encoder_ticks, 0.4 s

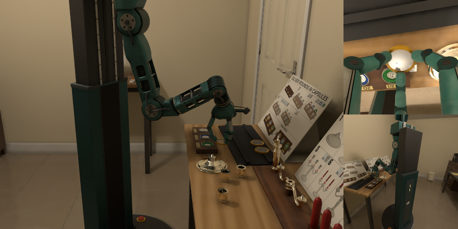R joints -20 8 113 38 -101 124, 388 183 66, 1 0 -100, -1 -100 0, 40, tips 0 -26 153, 25 14 153, -26 15 153. Torso joints 672. Base. Camera 968 -994 602, -55 77 -32, 81 58 0
1820,2140,3329,2478,898,3463,40,0,-26,153,25,14,153,-26,15,153,672,0,0,2048

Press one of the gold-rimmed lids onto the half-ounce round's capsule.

1795,2031,3453,2472,896,3493,25,0,-17,150,13,8,148,-14,8,148,672,0,0,2048
